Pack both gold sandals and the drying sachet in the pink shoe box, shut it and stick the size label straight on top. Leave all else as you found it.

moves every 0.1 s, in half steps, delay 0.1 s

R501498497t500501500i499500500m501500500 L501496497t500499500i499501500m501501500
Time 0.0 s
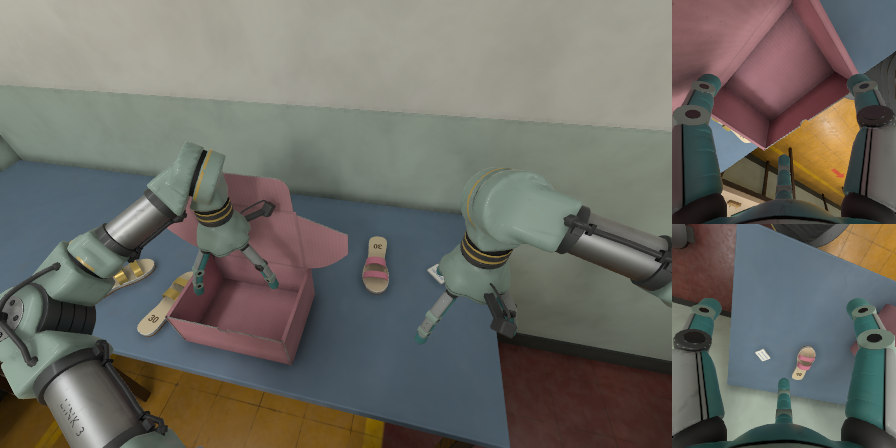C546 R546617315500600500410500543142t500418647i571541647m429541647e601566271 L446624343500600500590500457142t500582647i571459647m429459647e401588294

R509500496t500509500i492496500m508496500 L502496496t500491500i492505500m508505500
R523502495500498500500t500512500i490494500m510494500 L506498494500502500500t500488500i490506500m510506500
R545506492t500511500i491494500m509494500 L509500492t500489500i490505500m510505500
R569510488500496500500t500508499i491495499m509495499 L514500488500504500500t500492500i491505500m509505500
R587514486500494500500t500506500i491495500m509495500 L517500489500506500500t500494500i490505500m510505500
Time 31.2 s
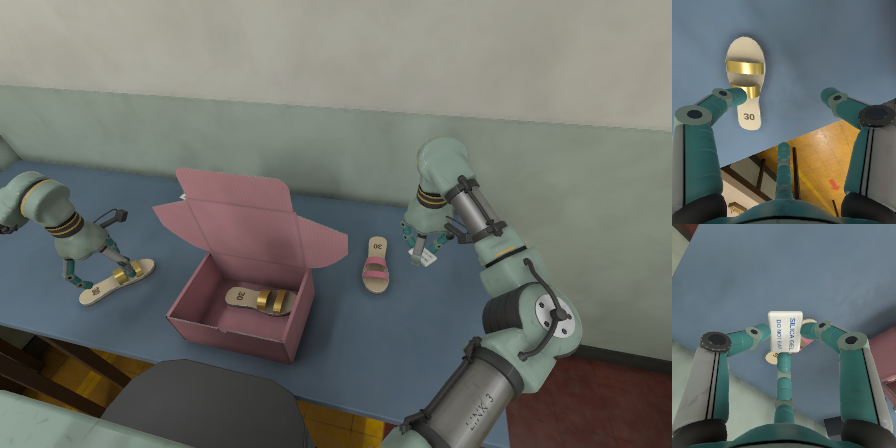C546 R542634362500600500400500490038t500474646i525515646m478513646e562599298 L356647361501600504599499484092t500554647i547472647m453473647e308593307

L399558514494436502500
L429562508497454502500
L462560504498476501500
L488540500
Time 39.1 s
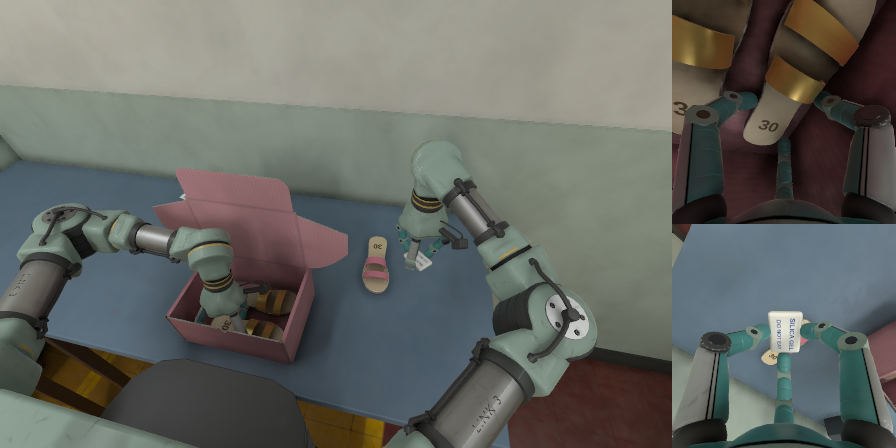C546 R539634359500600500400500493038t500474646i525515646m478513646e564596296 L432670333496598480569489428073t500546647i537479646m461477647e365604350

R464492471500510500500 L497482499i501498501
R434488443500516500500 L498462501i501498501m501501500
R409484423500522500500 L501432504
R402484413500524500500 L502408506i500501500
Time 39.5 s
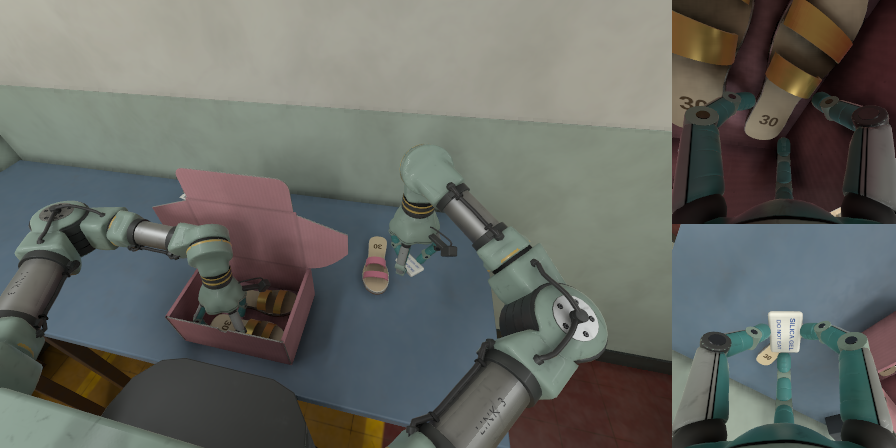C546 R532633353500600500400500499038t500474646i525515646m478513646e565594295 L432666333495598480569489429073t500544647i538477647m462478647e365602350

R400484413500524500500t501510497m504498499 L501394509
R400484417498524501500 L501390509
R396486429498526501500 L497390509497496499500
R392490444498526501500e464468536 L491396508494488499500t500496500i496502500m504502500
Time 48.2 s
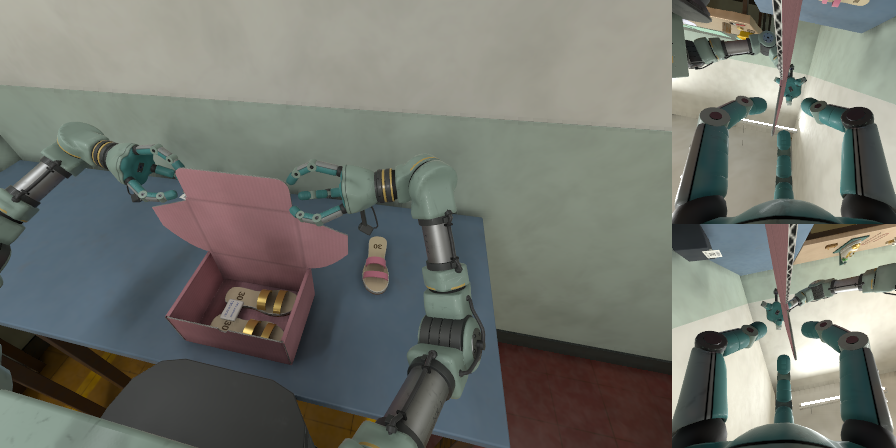C546 R477593363403520511478436426046t500469647i527515647m473515647e544631308 L417593376593520469512564576045t500531646i527485647m474485647e330601333

R475492490542494491500t500503500i497498500m503498500 L525492484542506491500t500497500i497502500m503502500
R491490482567492485500t500506499i493496498m507496498e473510513 L508490480568508487500t500495499i493504498m507504498
R495490477584490478500t500515495i482489492m518490492e472512511 L499488477586510485500t500486495i482511492m518510492
R496490476586490475500t500526488i470483481m531483481e475512509 L495492474589510487500t500498500i496502499m504502499
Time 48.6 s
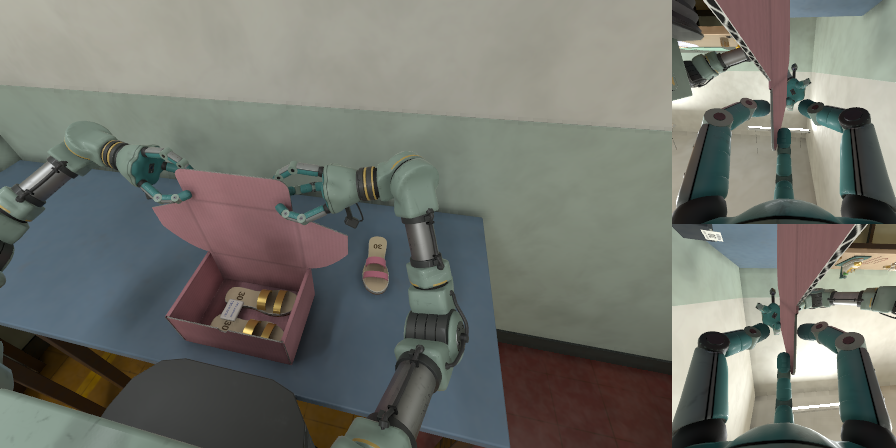C546 R471593363403522513478456413036t500473646i522513646m477513646e538633310 L423592374593522471517544588036t500527646i522487646m478488646e331600334

R497494473579492475500m527486483 L494494473583508491500t500504502i504498502m494496503
R499498472569494474500t500506496i484490490m512496493 L494498473573506495500i508496503m488490505
R500502471566496473500t500491504i501499500m494507505 L493500471570504497500i508498503m489491504
R497504471566496469500t500482507i511505504m483513509 L495504470570504502500i506499501m495495501
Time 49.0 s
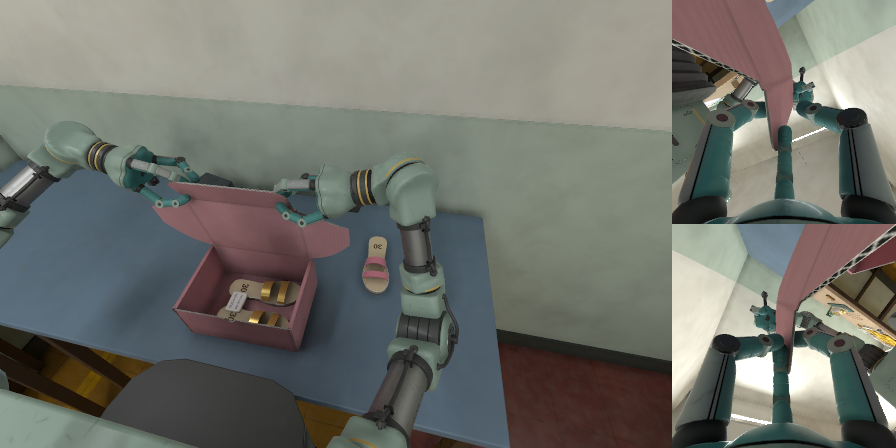C546 R470592359406529520480506402004t500491639i511508642m493499637e535635311 L421592369594529480523493597034t500526646i521486646m479489646e326601330

R497508471566494469500t500483507i513504505m481515510e488512500 L495508470572506503500t500501500i504500500m497497500
R497510473565496467500i513503504m481516509e484518501 L495510474572504503500m499497500
R496514476564496470500i510500502m486513505e476528499 L495514477572504501500i501505499
R495518477564496470500t500499500i507498501m491512503 L496516479571504499500i499507499
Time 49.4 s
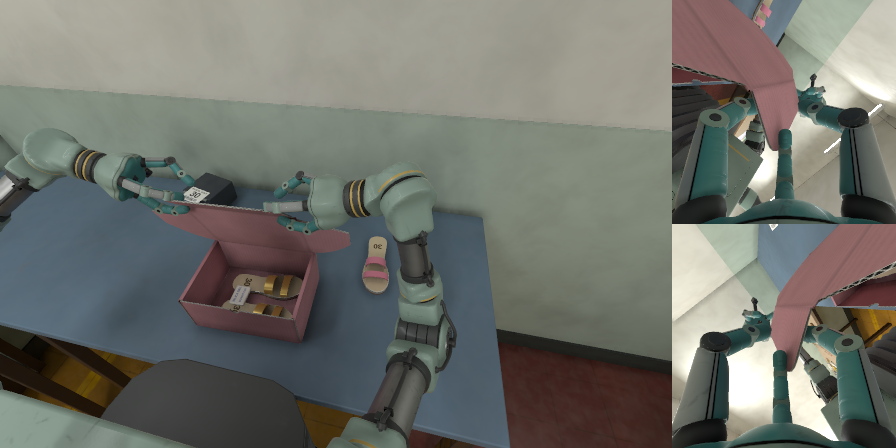C546 R470594354412536531488547413037t500473646i523516647m476508646e534637311 L420594365593536491526453584044t500528646i528480648m475487646e320601324

R496520479565496472500i505497500m494510501 L497520481571504499500
R496522483564496470500i502497500m498509501 L497520485569504500500i499508498m501497500
R496524486561496469500i500497499m500509500 L500522488569504503500i498508498m502498500
R498524489558496469500i499496499m502508500e460540493 L501522490567502504500i498508498m503498500
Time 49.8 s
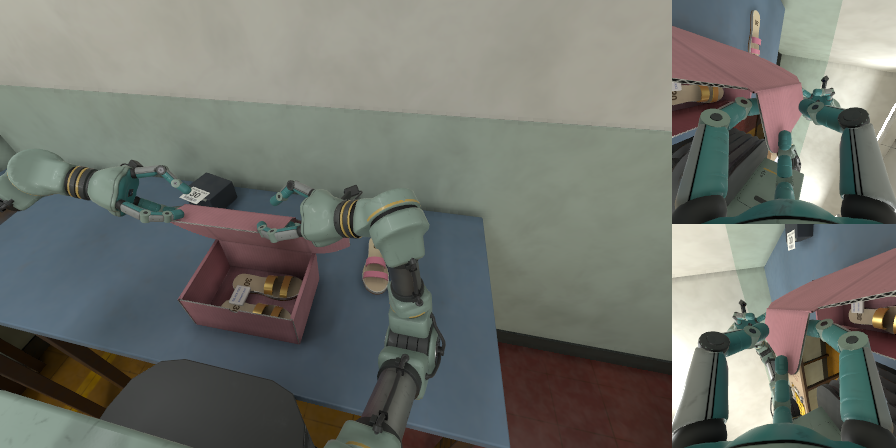C546 R469598351418536544501578438047t500472646i529516648m469514648e530643310 L420598362593536505527422556045t500528646i527482647m472485647e315603318

R497522492554496469500i498496499m503508500e455540494 L502522492564502506500i498508498
R498520494546496472500i497497499m504507500e461534495 L501518494554502505500m504498499
R499514496533498478500t500499500m504505500e471524495 L502512496540502507500t500501500
R505504497509500492500i496497498m504505499 L499502498511500502500
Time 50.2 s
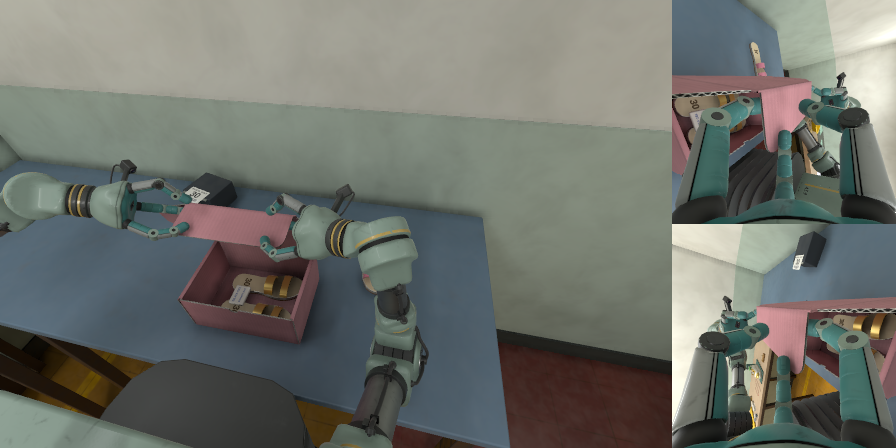C546 R468602351423534554519593468047t500472646i529515647m471516648e523650309 L420602361592534517531407522042t500528646i526485647m474486647e311605312

R509492499482502509500t500499500i496498498m504505499 L494490502480498499500t500502500m502497500
R519478500452506529500t500499500i495498498m504504499 L487476506442494492500t500501500
R526468500429510544500t500497500i497499498m502505499e559460499 L481466510417490490500t500503500i500503498m499496500
R539468498416514550500i498500499m502504500e567458492 L471464514404486492500t500502500
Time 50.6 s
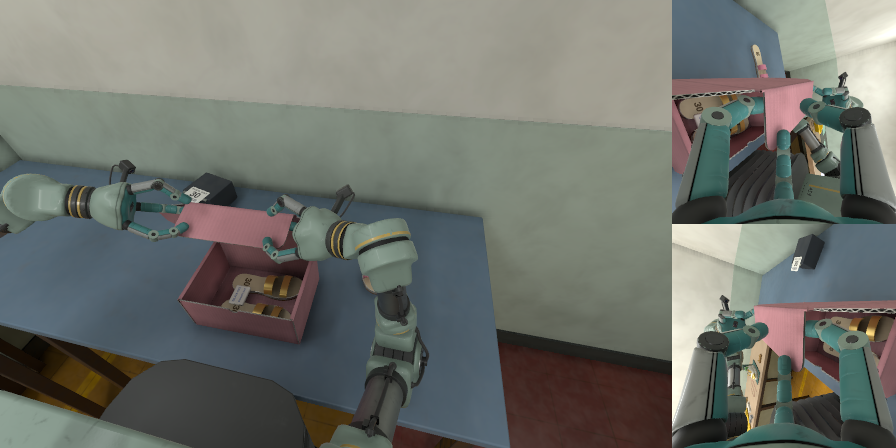C546 R469602351423535553516591462046t500471646i527514646m473517647e525649308 L419602362592535516530409528043t500530646i526487647m475485646e312604313

R548472497415516549500t500496500i501501500m499505500e567464485 L462468518405484493500t500504500i502501499m496497500
R557474499424514540500i503502501 L452472522414486497500i502500499m496500500
R560474504434510527500t500496500i506504501m496504500 L450476526430492503500t500504500i504496501m495500500e514480522
R560472515453498502500t500495500i506504501m494501500 L456476536454508521500t500505500i505493501m494499500
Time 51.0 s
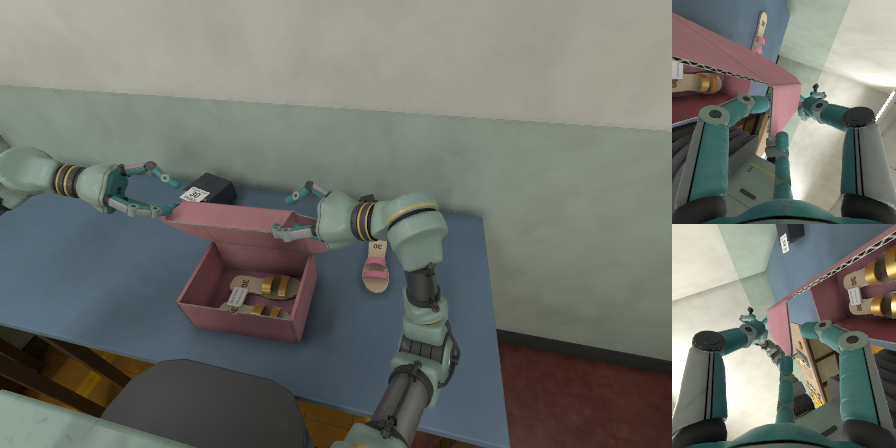C546 R477597351416536542487561422049t500467647i527515646m473521647e538642306 L412596365593536503521439576048t500533647i528488645m472482646e313602315

R555468526470486479500m495498500 L466472546476524540500
R554472531481476464500t500494500i506503500m494499500 L475476553489538553500t500506500i505495501m495498500
R554488534486472457500t500494500i506503500m495500500 L477490553496546560500t500506500i506496500m495497500
R556508530486470454500t500496500i504503500 L477510549498548563500
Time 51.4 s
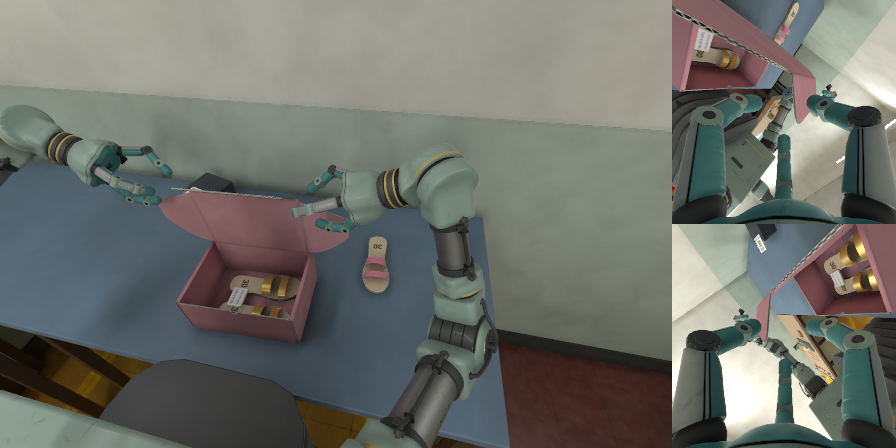C546 R488593355419553524499540408063t500460647i534519647m466521647e550618307 L404593374581555482543464583062t500540647i534481647m466481646e329589331

R551540524489472457500t500493500i507504500m494503500 L478540539498544559500t500507500i507496500m493496500
R541560516490478466500i505503500e511454498 L481560529499536549500m495497500
R526550507493488478500m496502500e504482499 L487552516499522532500
R511524502e502494499
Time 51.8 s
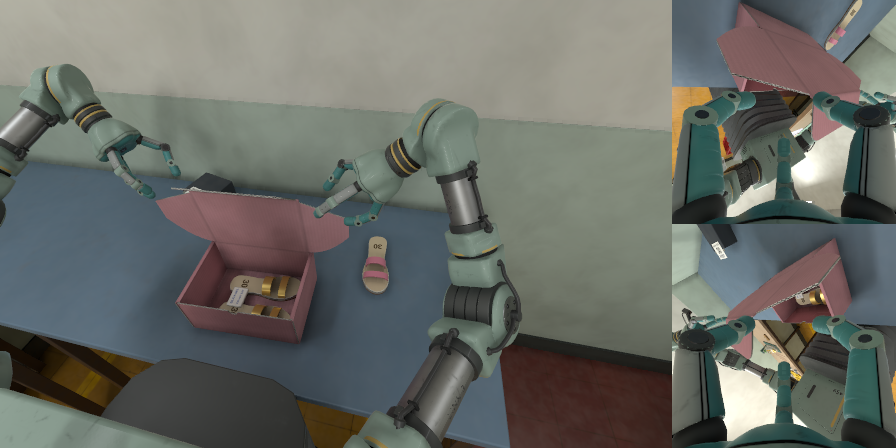C546 R496599359430571508521532408075t500454647i540523647m461523647e552608308 L399600380555575464569483570076t500546647i540477647m460477646e343578339

hold
hold
R499498496
hold
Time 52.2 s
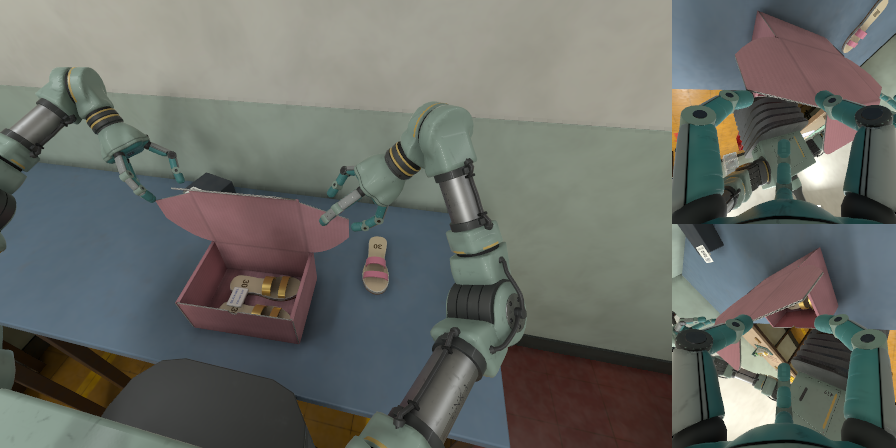C546 R497602360433574506524529408078t500452647i541523647m459523647e553607307 L398603381548579462573488567079t500547647i541477647m459476646e346576340

hold
L502500499
hold
hold
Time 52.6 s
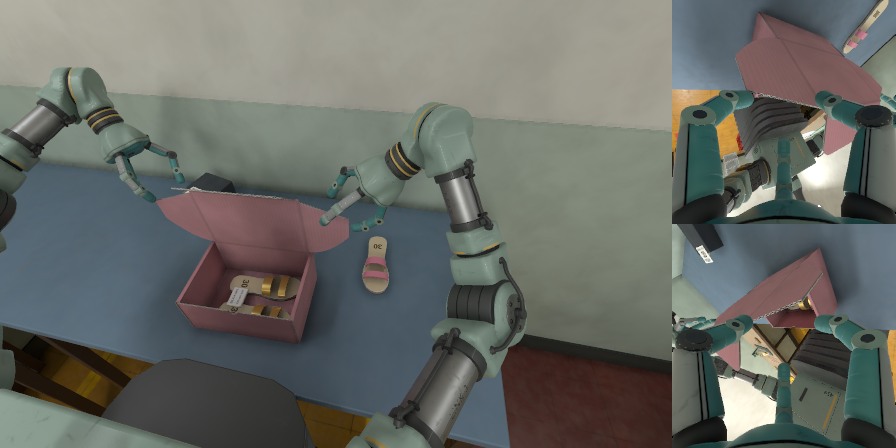C546 R497603360433574506524529408078t500452647i541523647m459523647e553607307 L398603382548579462573488567079t500547647i541476647m459476646e346576340

hold
R508494512503498501500 L490490507504496495500
R516492528 L480482518507490493500
R516490542504498502500e482474517 L480480528510484489500
R510494548 L488486529510484489500
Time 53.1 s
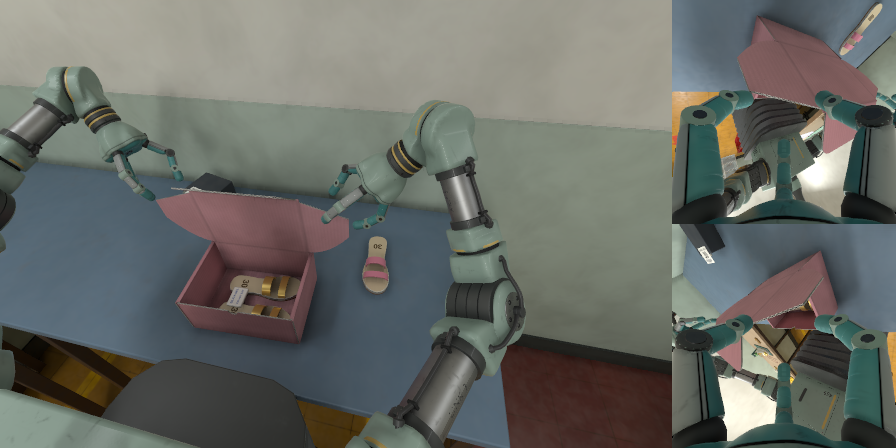C546 R499602362433574506525530408078t500452647i541523647m459523647e552606308 L397602383551578465571485569079t500548647i541476647m459476646e345576340

R504496546504498502500 L500498526508486490500
R492504539 L511508521506488491500
R477520527 L527526511
R466536518 L539542501
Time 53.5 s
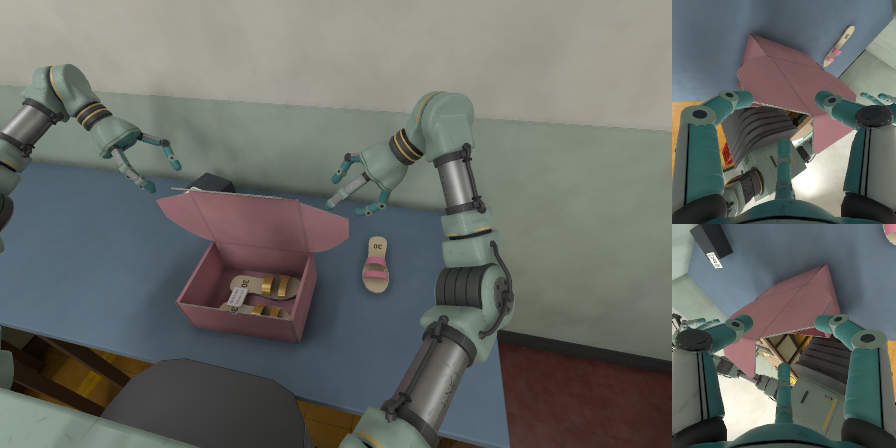C546 R499602370432573506526532409078t500452647i541523647m459523647e548602312 L396602389558577473564477574079t500548647i541476647m459476646e344578340

R462552508 L544556490
R465556501500504500500t500503500i498499500m502499500 L542558487500496500500t500497500i498501500m502501500
R480546492487520502500t500507499i491495499m509495499 L523544485488478500500t500493499i491505499m509505499
R493528483472540504500t500503500i497498500m503498500 L503526483474458505500t500497500i497501500m503502500
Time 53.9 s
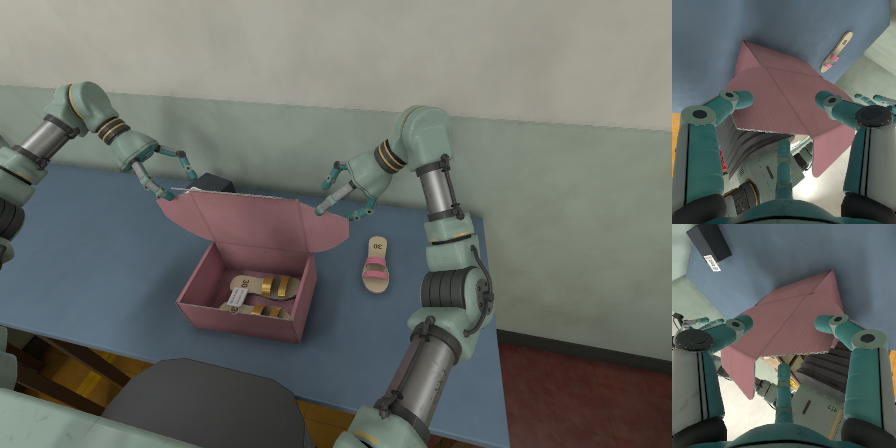C546 R493610373432573507525532409078t500453647i541523647m459523647e544609314 L403611389560576475562476575078t500547647i541477647m459476646e343586341

R504512476458558506500t500506499i493496499m507496499 L490512478463436505500t500494499i493504499m507504499e456526476
R503506472452568507500t500501500i501501500m499501500 L487506473459426507500t500499501i500500501m499500501
R499502469459564507500 L488502467466430503500
R492500467468554506500t500499501 L494500466475440502500i501498501
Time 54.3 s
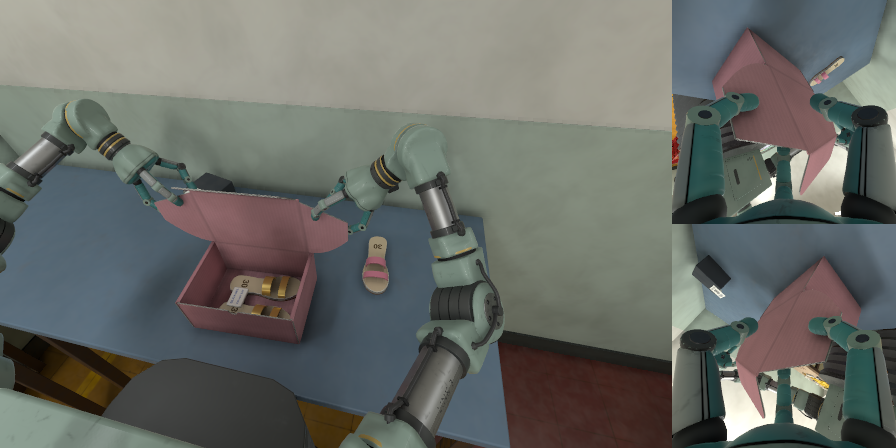C546 R492615370433573512495511401065t500459646i535519646m466520646e549613309 L403615386565574481534494594065t500541646i535481646m465479646e335591336

R490502466477546508500 L500500464481448500500t500501500i501497500
R485502467479542509500i499503501m498498501 L506500462481452500500
R484502468482544509500m498497501 L508500461482452498500i500497500
R480502470483544511500i499503501 L512500463481452496500i499497500
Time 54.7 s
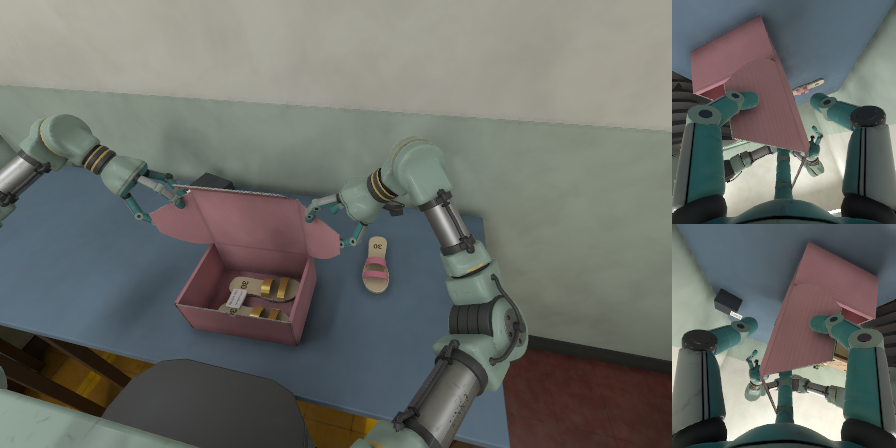C546 R491615365435573520464494407069t500458647i538519646m464523646e555615304 L402615381568573495500507600069t500542647i538481647m463478647e325595328

R477502472484546513500i498504500m500497500 L515500464481452493500i498496500m500502500
R474502474484546515500m500497500 L519500466480454492500
R473502477485544517500i497504500 L521500470482456490500
R476500482489540519500t500497500i500506500m498498500e506522487 L519500474484458487500t500503500i500495500m498499500
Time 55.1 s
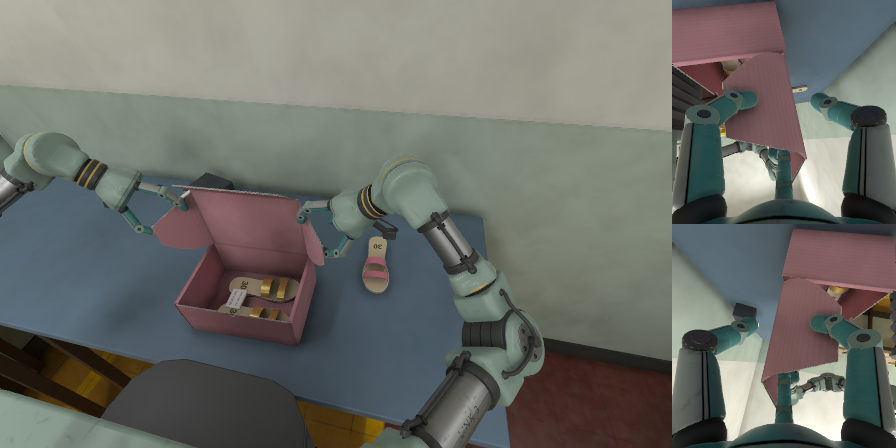C546 R487616361437571531441482421070t500458647i538520647m462522647e559616299 L404616375570571507472519594069t500542647i538480647m463479647e319598322

R487496487499532527500m498499499 L512494482491464475500
R497490492509526535500t500496500i502507500m497500499 L503488491497472463500t500504500i502494500m497497500
R507486496513522542500t500496500i504507500m496501499 L496486498498478456500t500504500i503494499m496497499
R509484499513520542500i504507500m497499499 L494484502496482457500i503493499m497500499
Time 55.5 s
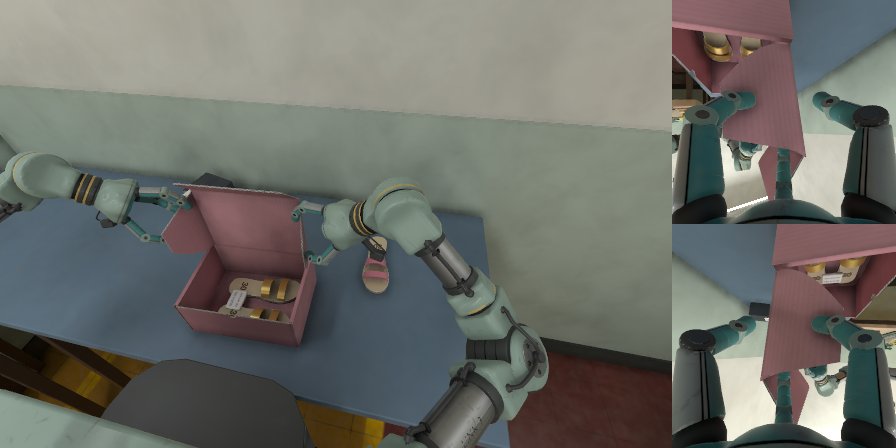C546 R483616359434562543429470436075t500455647i539522647m460524647e561622295 L407616373576562519455530584075t500545647i539478647m460476647e313601315

R509488499508514531500i503507500 L494488502496486469500
Rm500499500 Li501495500
Rm501501501 Li500497500m500501500
R499496498501500502500 Li499498501m501500500
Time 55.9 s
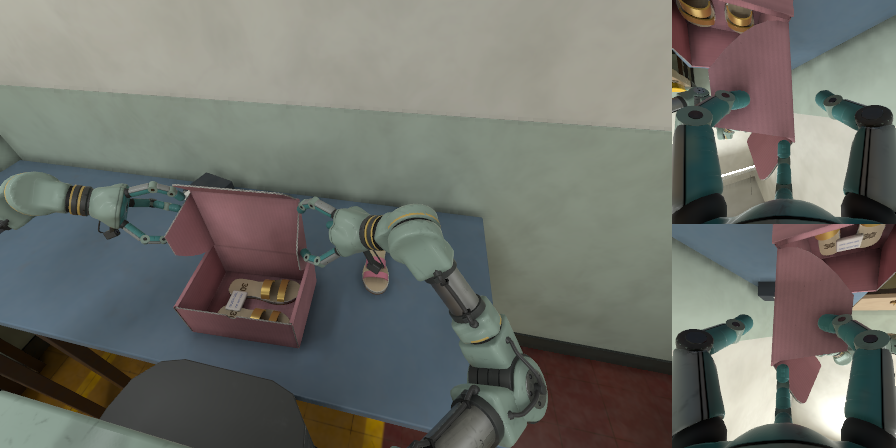C546 R485614359429546552430460440082t500452647i543527647m457523646e562632289 L406613373585546525455540580082t500548647i543473646m458476646e309604309

Ri499501500 Li499499501
R501498497499502503500t500497500i501502500m498502500 L503498498497498499500t500503500i501498501m498499500
R503498501489514512500 L501498502484488494500i502499500m498499500
R507500503474526522500t500495500i503503500m497502500 L499498506469476489500t500505500i504498500m496498500
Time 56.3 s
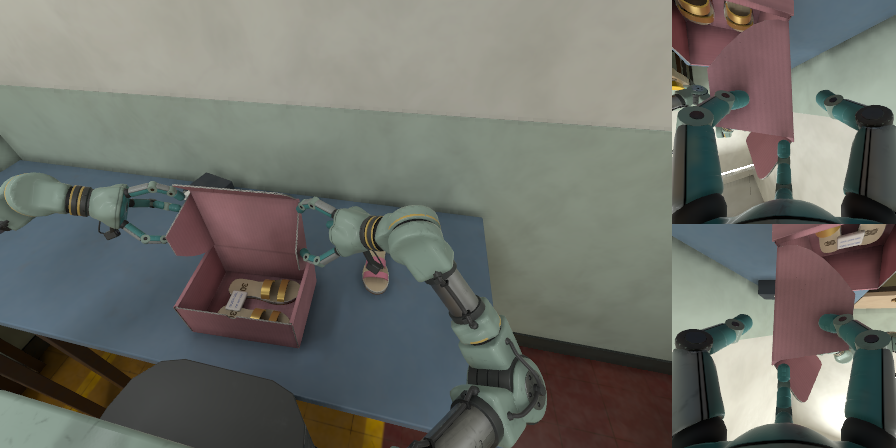C546 R484613360428546553430459441084t500451647i544527647m457525647e562632289 L406613373585546525454541579084t500549647i544473647m457475646e309604309

R507500507465530523500t500495500i504503500m496502500 L498500508459470489500t500504500i504497500m496497500
R507500510461526521500i504503500 L502500511458474491500t500504500i504497500m496498500
R504502514460518516500t500494500i507505500m494503500e494476520 L506502513457482497500t500506500i507495500m494497500
R502506518460510512500m496503500 L510506515459490503500t500504500i505495500m496498500
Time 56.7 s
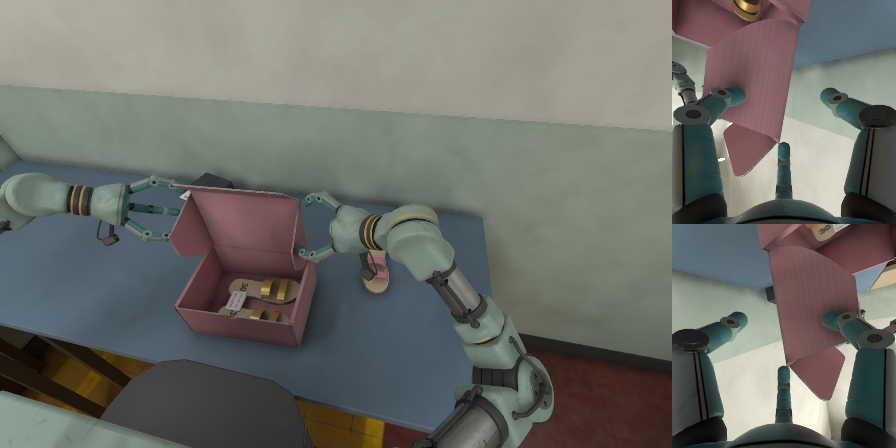C546 R486614361431548555429440464094t500446647i549528647m453527647e563630288 L406614375584547527447561559094t500554647i549472647m453473646e309603309

R497508517461500509500t500494500i507506500m495503500 L510508515461498506500t500506500i507494499m495497500
R493510514464492507500t500497500i505504499 L512508511465508509500t500503500i504495499m497498500
R485510510468484502500 L518508505471516510500
R479510504476478499500t500504500i498500500m503498500 L527508497478522510500t500496500i497500500m503501500
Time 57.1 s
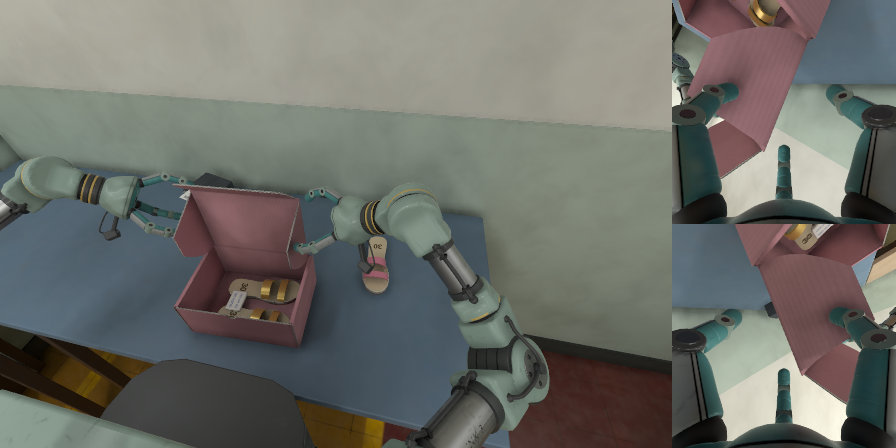C546 R485616364428556542433429479107t500440647i556532646m448530647e562625293 L407616378582556515444571543107t500560647i556469646m448470647e314603316

R470510491493474500500i495498501 L528510481492526503500i494502501
R470512476510474501500t500505500i494497501 L526512466508526495500t500495500i494503501m504502500
R471518459528476506500t500502500m503499500 L516520451522524486500t500498500i494503501m503502500
R476524449537478509500i496498500m503499500 L509526444532522479500m503502500
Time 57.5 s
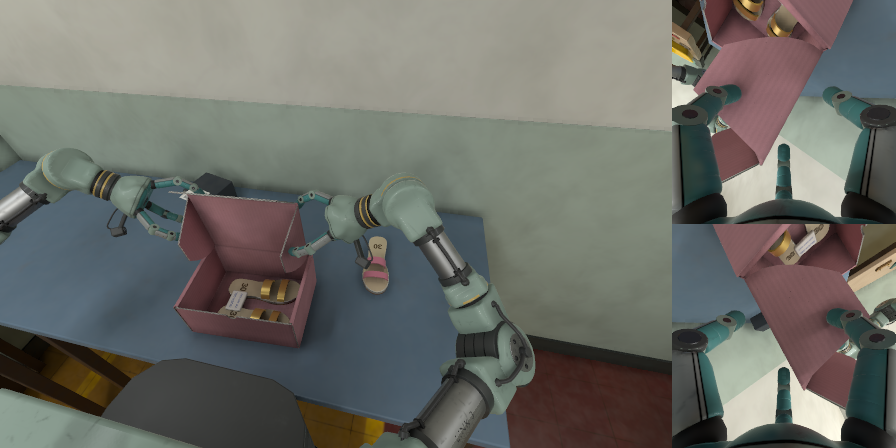C546 R480619362423557528437428471098t500444647i552530647m451528647e558624298 L412618374583556500451572549098t500556647i552471647m451472647e319603323

R482534447545480514500i496498500 L502534444537520473500i496502500
R486540449547482517500t500501500i496498500m499500500 L499538448540518469500t500499500i496502500m503502500
R489544457547480517500t500502500i496498500e473614441 L499542455539520468500t500497500
R490544463543476515500t500501500m504498500 L499542462536524471500t500499500i496502500m504502500
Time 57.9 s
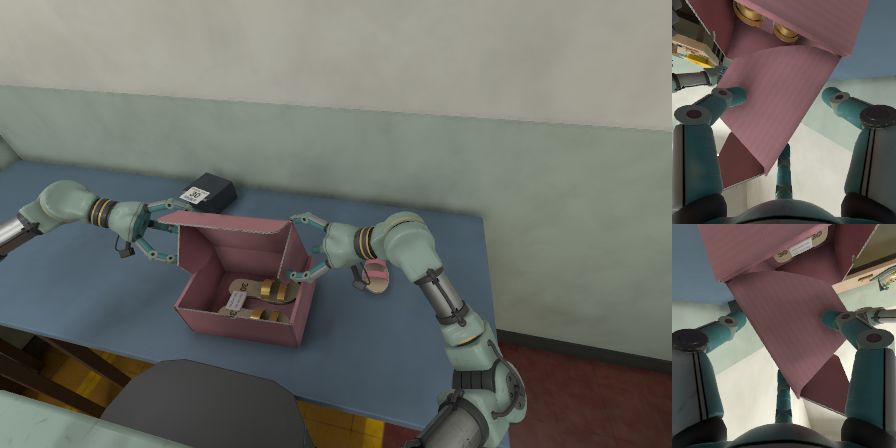C546 R476624353415542531448435445095t500445647i547527647m450528647e558639290 L412625365591542500470565570092t500555647i547473647m454473647e313609314

R495542474537466502500t500512499i484491498m520490498 L496540472533534485500t500490499i485508498m516509498
R501540480533454488500t500516499i478488497m526487497 L492538481534544501500t500486499i480511497m521512497
R507538486527448475500t500498500i503502500m501501500 L490536488535552513500t500491499i487507498m514507498
R510538486525448469500t500493500i510507501m494505500 L491538489535552520500t500501500i502498501m498498501
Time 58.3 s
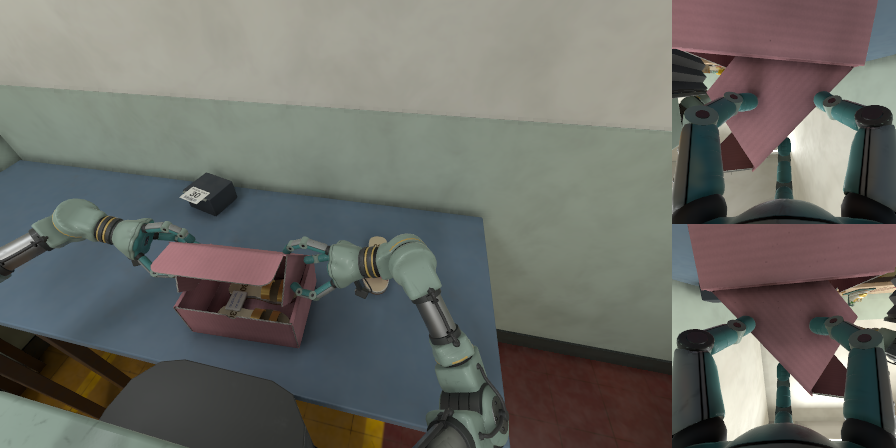C546 R475632349409536520463450421065t500458646i533518645m464520646e553651284 L411632360592536488492550586064t500544646i533481645m467482645e312615311

R508536487522454469500t500487500i520512501m485510500 L492538491531546522500t500513501i516490502m484490502
R507532488520462472500i509506500m491506500 L493536490528538520500i517490502m484490501
R506520491512476482500i503502500 L496522493519526514500m487491500
R503510493506488491500 Lt500503500m492493500
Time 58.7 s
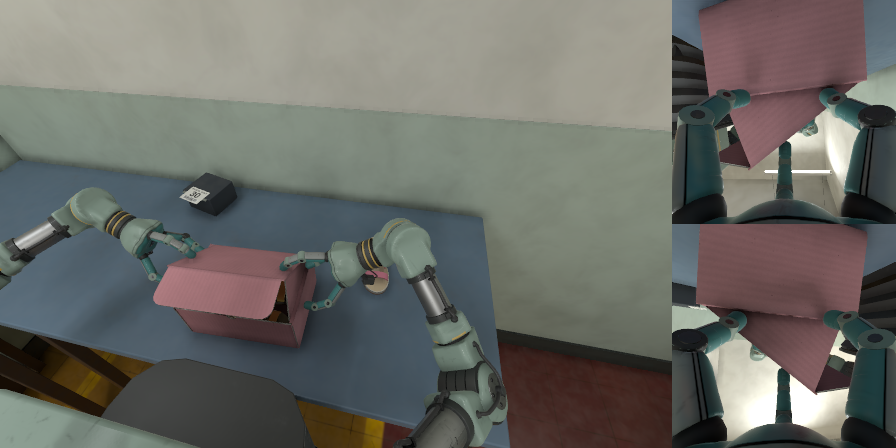C546 R477639347414551501479467408098t500445646i550529647m450528646e553645290 L409639359582550472512533594091t500554647i545473647m453475647e318616319

Lm496495500
Rm502502500 Lt500502500
Rm503502500 Lm500498500
Rm504503500 Lt500500499i499501500m500499500
Rt500501500i498499500m504502500 Lt500494500i492505500m508505501
Rt500506501i492495500m510497501 L502500496t500487499i483510498m518511500
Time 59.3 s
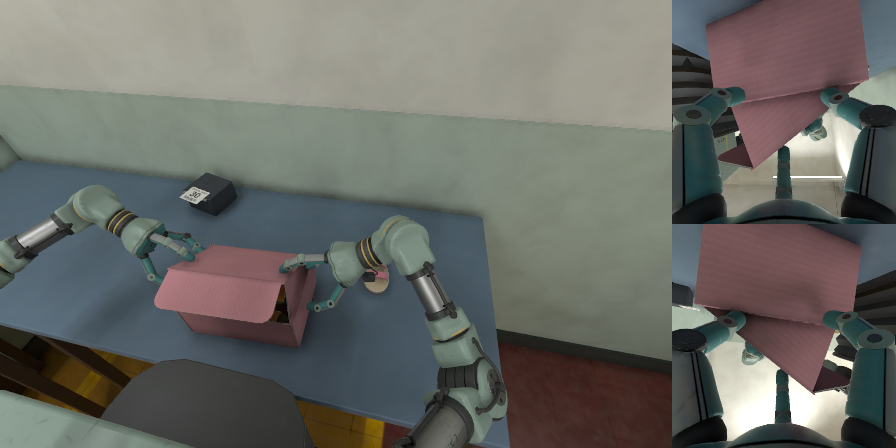C546 R477640346415553499482469407098t500444646i549528647m448527646e553644292 L409640358580553470515530594098t500554647i548472647m447469647e319616320

R500500493 L502500492498498501500t500485499i481511498m521512499
R501500490t500506500i493496500m509497500 L500498488t500507500i507496500m501500499
R501500490t500506499i494497499m507496499 L499498484m494496499
R501498490499498498500t500507499i494497499m507496499 L498498487500498500500m492493500
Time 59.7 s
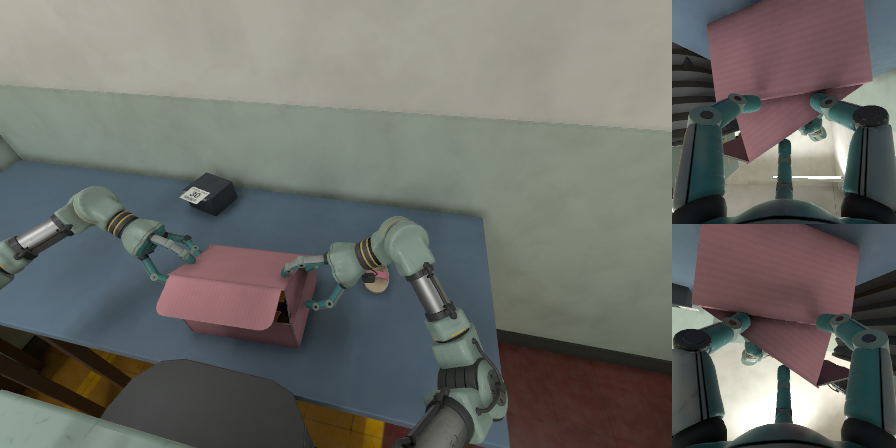C546 R477640346415553499482469407083t500450647i542524647m456525647e553644291 L409640358580553470514531594070t500543646i534481646m458478647e318616320

Rt500494500i507504500m497503500 L501498490t500507500m495496500
Rt500490501i510506501m495506500 Lt500506500m499499500
Rm494508500
Rm496506500 L502498499500500500500t500505500
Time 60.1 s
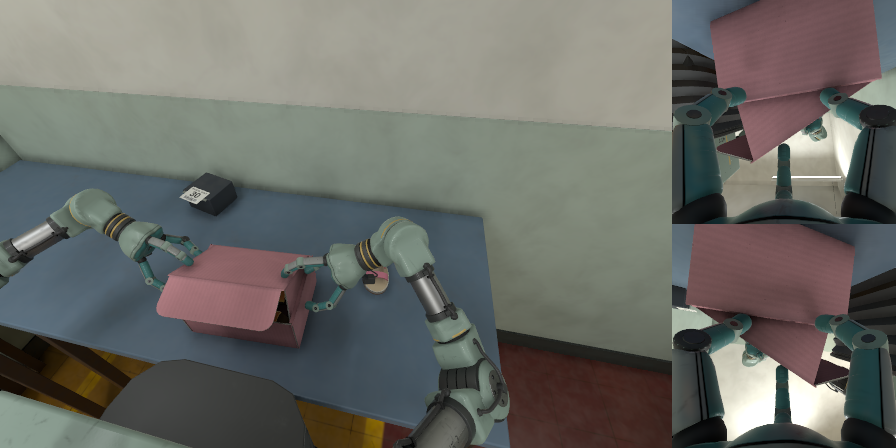C546 R477640345415553498482469407087t500449647i544525647m453525647e553644291 L409640356580553471514531594094t500553646i548472647m451472647e317615318

Rt500495500m498504500 L502498499t500505500
Rt500495499 Lt500505500
Rt500494499
Rm501501499
